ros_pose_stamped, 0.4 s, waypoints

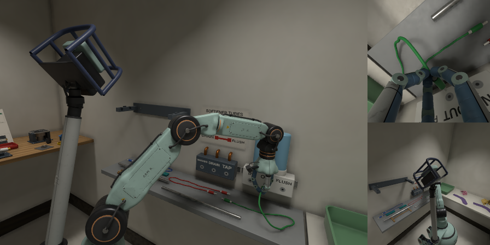R 428 -397 125, 3 -1 -100, 90 43 2, 1, tips 0 -7 147, 10 6 147, -6 1 147. Base. Camera -346 -463 542, 84 51 -19, 52 -85 4
pose: {position: {x: 0.4277, y: -0.3972, z: 0.1254}, orientation: {x: 0.533, y: 0.846, z: 0.005, w: 0.015}}
gripper: {position: 0.0011}
thumb: {thumb_x: 0.0000, thumb_y: -0.0072, thumb_z: 0.1470}
index: {index_x: 0.0104, index_y: 0.0057, index_z: 0.1472}
middle: {middle_x: -0.0064, middle_y: 0.0012, middle_z: 0.1472}
base: {forward: 0.0000, left: 0.0000, turn_left: 0.000}

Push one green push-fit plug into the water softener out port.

pose: {position: {x: 0.4402, y: -0.4010, z: 0.1166}, orientation: {x: 0.563, y: 0.826, z: 0.005, w: 0.014}}
gripper: {position: 0.0085}
thumb: {thumb_x: 0.0000, thumb_y: 0.0088, thumb_z: 0.1379}
index: {index_x: -0.0104, index_y: -0.0054, index_z: 0.1339}
middle: {middle_x: 0.0139, middle_y: -0.0082, middle_z: 0.1329}
base: {forward: 0.0006, left: 0.0005, turn_left: 0.001}
